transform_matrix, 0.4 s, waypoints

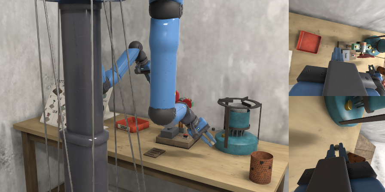R 454 -268 88, 43 -54 -73, 41 -60 69, 16. L 599 151 308, 46 -18 -87, -7 -98 17, 0. Base. Camera -949 -783 666, 82 52 -24, 54 -84 0
right matrix: 0.806 0.406 0.430 0.454 0.590 -0.602 -0.538 -0.268 0.040 0.687 -0.726 0.088; gripper: 0.016
left matrix: 0.887 -0.069 0.456 0.599 0.018 -0.983 -0.184 0.151 0.461 0.171 -0.871 0.308; gripper: 0.000
base: 0.000 0.000 0.000

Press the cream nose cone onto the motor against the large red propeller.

right matrix: 0.510 0.453 0.731 0.499 0.845 -0.103 -0.525 -0.227 -0.162 0.885 -0.436 0.138; gripper: 0.000
left matrix: 0.969 -0.053 0.240 0.658 0.024 -0.951 -0.307 0.058 0.244 0.304 -0.921 0.278
